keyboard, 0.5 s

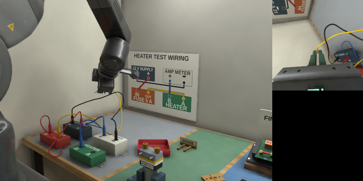R -131 180 921, -30 59 75, 4 79 -61, 8. Base. Camera 347, 0 20 98, 100 0 0

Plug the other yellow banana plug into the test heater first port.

> d3 r2 s56 i4 q13 l16 x8
